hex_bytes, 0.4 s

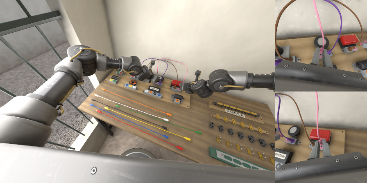R 327 491 456, 1 67 75, 100 0 -1, 11. L 142 492 533, 52 67 53, 71 0 -70, 11. Base. Camera 577, 0 78 63, 100 0 0

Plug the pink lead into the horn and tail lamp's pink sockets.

7F080380D800800800FF17EE7FF812800800800FF2800800800
